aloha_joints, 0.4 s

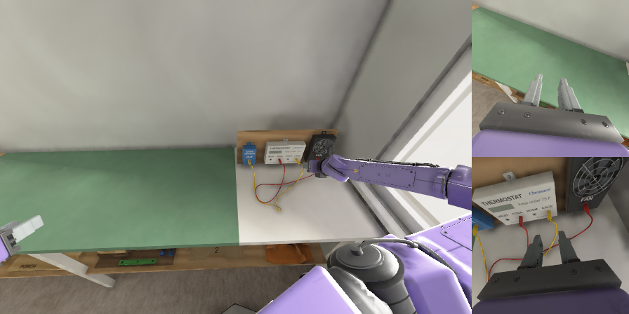R joints 41 120 111 121 33 31 69, 427 -595 141, 66 -34 -66, -46 -89 0, 33. L joints 107 95 81 133 47 54 25, 527 317 281, 84 -17 -52, -20 -98 0, 34. Torso joints 735. Base. Head -29 41. Camera 123 -40 659, 66 -36 -66, -48 -88 0
[1.873, 1.655, 1.411, 2.326, 0.826, 0.940, 0.437, 0.36, 0.710, 2.096, 1.942, 2.116, 0.568, 0.538, 1.200, 0.35, 0.735, 0.000, 0.000, 0.000, -0.503, 0.721]

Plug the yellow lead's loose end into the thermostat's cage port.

[1.873, 1.656, 1.411, 2.326, 0.827, 0.940, 0.436, 0.36, 0.732, 2.153, 1.918, 2.174, 0.570, 0.530, 1.209, 0.35, 0.735, 0.000, 0.000, 0.000, -0.501, 0.721]
